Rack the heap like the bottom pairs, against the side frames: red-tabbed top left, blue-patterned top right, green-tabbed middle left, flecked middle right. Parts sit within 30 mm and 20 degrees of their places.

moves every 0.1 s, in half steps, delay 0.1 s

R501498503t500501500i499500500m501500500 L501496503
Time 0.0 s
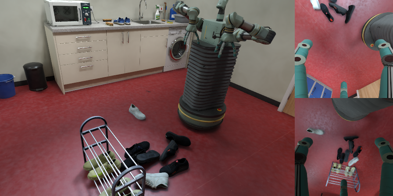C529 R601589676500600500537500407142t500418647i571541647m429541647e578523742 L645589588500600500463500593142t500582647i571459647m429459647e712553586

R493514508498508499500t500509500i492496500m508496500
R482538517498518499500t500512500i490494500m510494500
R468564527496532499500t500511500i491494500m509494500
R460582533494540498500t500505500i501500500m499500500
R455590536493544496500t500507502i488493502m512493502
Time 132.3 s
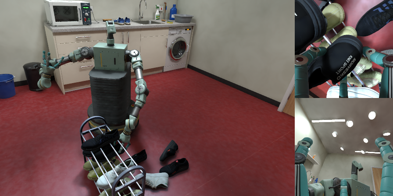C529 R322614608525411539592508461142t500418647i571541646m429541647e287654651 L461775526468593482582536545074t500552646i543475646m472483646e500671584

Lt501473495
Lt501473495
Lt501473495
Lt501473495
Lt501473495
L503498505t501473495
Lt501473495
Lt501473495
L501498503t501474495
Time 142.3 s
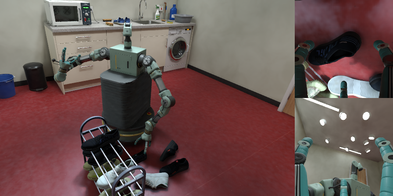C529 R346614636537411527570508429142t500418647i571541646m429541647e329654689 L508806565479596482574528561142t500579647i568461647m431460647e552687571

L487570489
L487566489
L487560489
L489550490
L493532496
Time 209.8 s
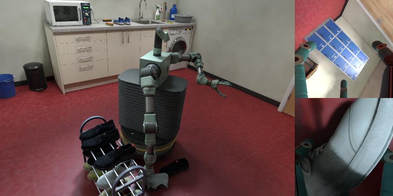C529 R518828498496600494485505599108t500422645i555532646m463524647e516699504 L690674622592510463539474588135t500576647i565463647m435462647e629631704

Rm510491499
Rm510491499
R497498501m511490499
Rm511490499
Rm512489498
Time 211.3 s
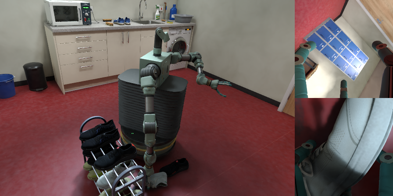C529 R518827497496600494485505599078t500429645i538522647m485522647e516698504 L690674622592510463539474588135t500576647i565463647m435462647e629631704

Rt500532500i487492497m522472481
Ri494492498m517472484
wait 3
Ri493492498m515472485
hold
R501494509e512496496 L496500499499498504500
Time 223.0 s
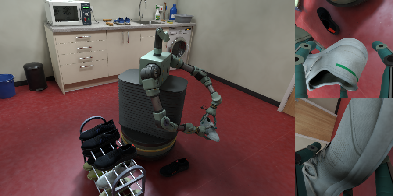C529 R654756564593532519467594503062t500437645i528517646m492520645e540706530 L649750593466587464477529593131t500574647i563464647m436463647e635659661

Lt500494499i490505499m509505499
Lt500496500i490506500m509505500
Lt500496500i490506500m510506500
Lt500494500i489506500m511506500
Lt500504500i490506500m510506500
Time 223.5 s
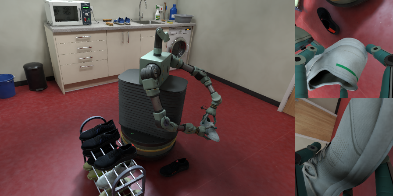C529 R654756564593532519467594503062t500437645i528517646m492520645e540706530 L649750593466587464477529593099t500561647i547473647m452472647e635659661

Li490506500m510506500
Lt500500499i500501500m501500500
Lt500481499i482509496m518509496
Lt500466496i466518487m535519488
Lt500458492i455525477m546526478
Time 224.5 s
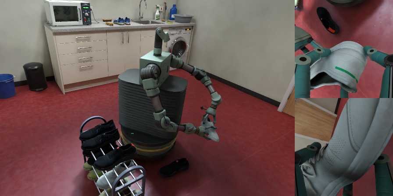C529 R654756564593532519467594503062t500437645i528517646m492520645e540706530 L649751593467587464477529593080t500555646i536481646m459478646e635659661

hold
R499494502t500512501i498495499m506487496
Rt500499500i501500500m501500500 Li460520480m546524478
Rt500499500i502501500m499500500
Rt500498500i503500500m497500500
Rt500498500i504500500m496500500 Li463518481m546525478
Rt500496500i512504500m486500500
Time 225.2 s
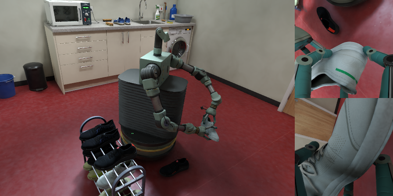C529 R654756564593532519466594504069t500432645i529520646m492524645e540706530 L649751593467587464476529593076t500554646i532482646m460477646e635659662

Rt500490501i525511500m469509500
Rt500485501i532516499m447513498
R499496502t500490501i527515499m437520491
Rt500495501i518510500m443520485 Lm544527478
Rm475507495
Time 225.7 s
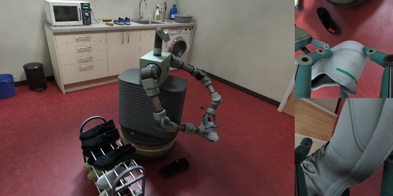C529 R654756565593532520467594503131t500417645i560535646m443537645e540706530 L649751593466587465477529593075t500554646i532481646m461476646e635659661

Rm504496505
Rt500502500m516492509
Rt500502500m514494507
R482490496 Li463517481
R451478490t500501500
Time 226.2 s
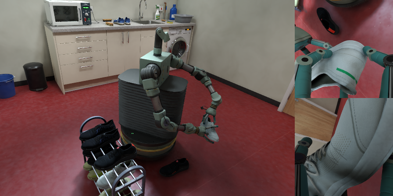C529 R654756564593532519467594503142t500418646i569540647m428541645e540707531 L649751593466587465477528593075t500554646i532481646m461477646e635659661

R418466480501502498500t500503500
R397458473503502499500
R399446461509506499500t500502500 Li464517481m544528477
R415430445516510495500
R441418428526518492500 L494500517499498497500e501494517
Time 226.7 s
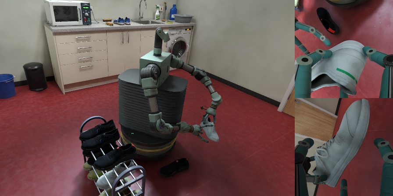C529 R638750560593531518467594505142t500421646i569540647m431540646e528704516 L649751593466587465477528593075t500554646i532481646m460477646e635659661

R469410416531522489500 L487506546500494494500e500488551
R489406412535526488500 L480512582499488489500i465517482e499480586
R498406409537526489500 L474516605501484485500e492478609
R503406408538526487500 L468518616501482484500m546526476
R503406406538526487500 L465520619501482484500
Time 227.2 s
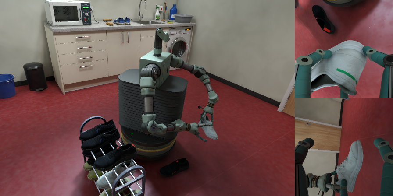C529 R631732543597522509476592531142t500421647i569540647m431540646e514700505 L647753604473589464473529592075t500554646i531480646m460478646e635656672

R503408408538528487500 L465520621501482484500
R503406408537528489500 L466520622501482484500i466518483
R502408410537528489500e492472466 L465520619503484484500
R503406408537528489500 L465520619503484484500e451496598
R505406409538526487500 L465520619503484484500
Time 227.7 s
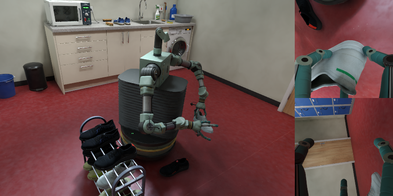C529 R632712523599513494492581558142t500421647i569540647m431540646e509695498 L641759630489593464465531588075t500554646i532481646m460478646e629652695

R505406409538528487500 L466520622502482482500
R503406408537528489500 L467520620502482482500
R503406408537528489500 L467520620502482482500t499466492i466517483m546527475
R503408408535526488500 L468520618501482484500
R503410413535526488500 L469520614501484484500
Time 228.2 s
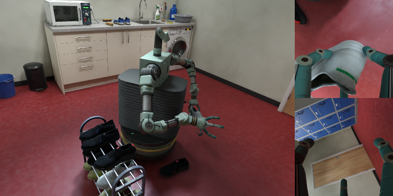C529 R633692502597509478512561578142t500421647i569540647m431540646e510688491 L634764655505594466457533584075t500554646i532481646m461478646e616653715

R503416419533524490500 L472518604503486484500
R502426429530522491500 L476516593502488486500
R500446448521516492500 L482510568501490490500
R499466470512510496500 L489504541500494494500t499466493i466516484m546528474
hold
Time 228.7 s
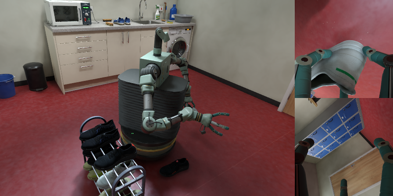C529 R633676486593509464530540587142t500421647i569540647m431540646e513682486 L629769677518593469452535580075t500553646i533481646m461478646e601654728

hold
hold
R498498499
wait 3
R498500499
hold
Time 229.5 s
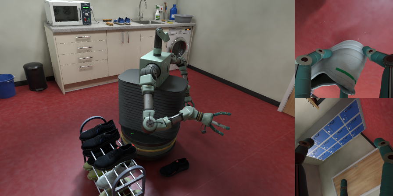C529 R633674484592509462532538587142t500421647i569540647m431540646e513681485 L628769679519593470451536580074t500553646i533481646m462478646e600654729

Lt499467492i466515484m546529473
hold
hold
B501500499
B500500494
B499499487
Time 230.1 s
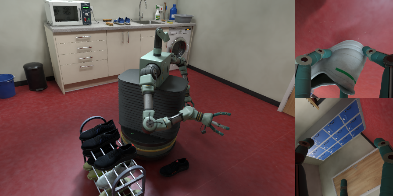C529 R633674484592509462532538587142t500421647i569540647m431540646e513681485 L629769678519593470451536580074t500553646i533481646m462478646e600654729

B499498479
Lt499467493i466515485m545528474 B498498472
R499498497 B498498465
B497498458
Lt499467493m546528473 B497497452
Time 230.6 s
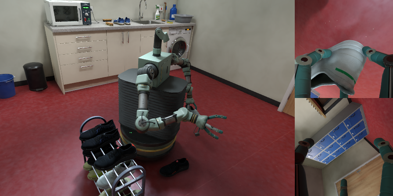C529 R620674473588509453540538583142t500421647i569540647m431540646e502681486 L634769667516593468459536584074t500553646i534481646m462478646e608654721

B496497446
B495497440
B495497435
Lt499467493i465514485m545527474 B495496430
B495496426
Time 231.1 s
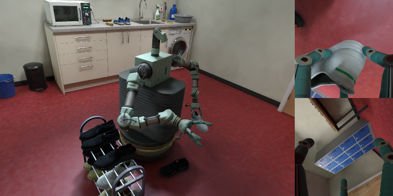C529 R586674455576509436557538573142t500421647i569540647m431540646e475681492 L640769642509593465478536591074t500553646i534481646m462478646e626654701

B494496422
B494496419
B494495416
B494495414
B494495413
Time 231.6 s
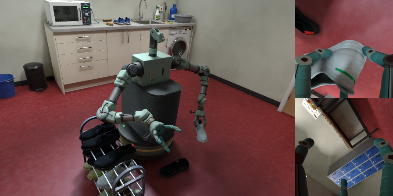C529 R534674442555509417575538554142t500421647i569540647m431540646e439681509 L640769605498593464505536593074t500553646i534480646m462478646e644654667

B494496412
B493495412
B493495413
B494495414
B494496415
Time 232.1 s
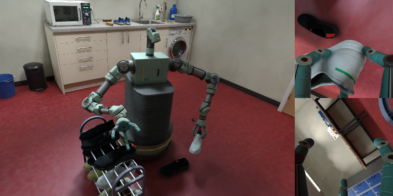C529 R476674446526509404588538527142t500421647i569540647m431540646e407681539 L628769568487593467534536587074t500553646i534480646m462478646e651654625

B494496417
B494496420
Lt499468493i466514485 B495496424
B495496428
B495496432
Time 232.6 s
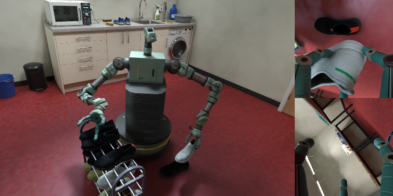C529 R427674465497509400592538501142t500421647i569540647m431540646e387681575 L608769538478593472558536574074t500553646i534480646m462478646e646654585

B495496437
B496497442
B496497448
B497498454
B497498461
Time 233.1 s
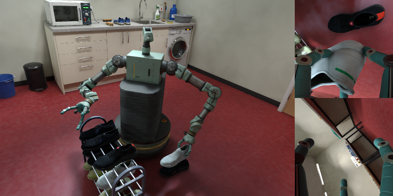C529 R393674490474509404590538480142t500421647i569540647m431540646e379681609 L586769519472593477573536558074t500553646i534480646m462478646e632654554

B498498468
B498498475
B499499482
B499500489
hold
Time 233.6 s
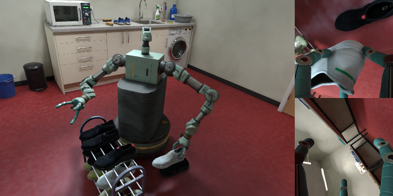C529 R383674500466509406588538472142t500421647i569540647m431540646e379681620 L577769514471593480577536552074t500553646i534480646m462478646e626654545

hold
hold
hold
L476496484500496500500
L450496467500494500500
L428496451499492502500
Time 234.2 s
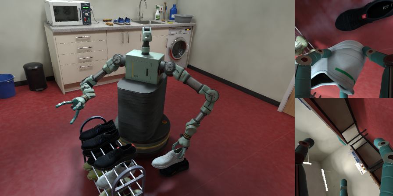C529 R383674501466509406588538472142t500421647i569540647m431540646e379681621 L576769513471594480577535552074t500553646i534480646m462478646e625654544

L425494446499490502500
L423494445499490502500t499468494i465513485m546528473
L419494444499492502500
L412494440499494502500t499468494m545527474
L405496435
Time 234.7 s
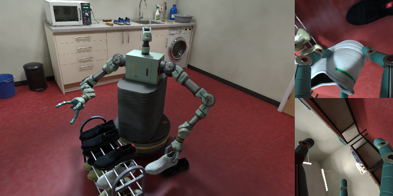C529 R383674501466509406588538472142t500421647i569540647m431540646e379681621 L561769502472594479574535558074t500553646i534480646m462478646e617660536

L400496433
L400498433
L402498434
L403498437e414516449
L407498438
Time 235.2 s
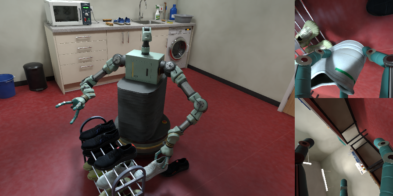C529 R382674501466509406588538472142t500421647i569540647m431540646e379681621 L540770488472594479573535559074t500553646i534480646m462478646e601666525

L409498438
L409498438
L409498438
L409498438
L411498439
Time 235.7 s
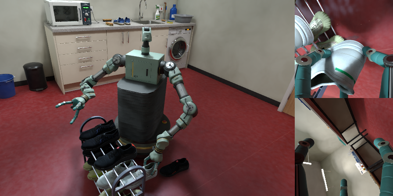C529 R382674501466509406588538472142t500421647i569540647m431540646e379681621 L520770475472594479573535559074t500553646i534480646m462478646e581669516

L416498443
L424500450
L443508462500500500500
L460516474501500496500
L479514487
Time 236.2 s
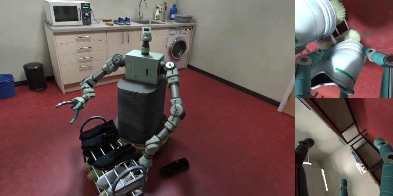C529 R382675501466509406588538472142t500421647i569540647m431540646e379681621 L502772463473594479573534559074t500553646i533480646m462478646e557673513

hold
Lt500465492i463521480m541523479
hold
hold
hold
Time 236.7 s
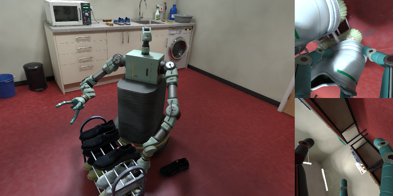C529 R382674501466509406588538472142t500421647i569540647m431540646e379681621 L501772461474595481574532559074t500554646i533483645m462480646e554674514

L500498500500500500500
hold
hold
hold
L499496502500500500500
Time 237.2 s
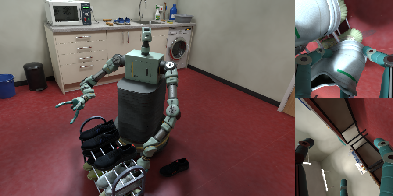C529 R382675501466509406588538472142t500421647i569540647m431540646e379681621 L501772461474595481574532559074t500554646i533483645m462480646e555673513

hold
hold
hold
L501496503500500500500
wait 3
R480520508503508497500 Lt500472496i470518487m534519486
R457544515507516492500 L500498500t500489500i488507497m514508497
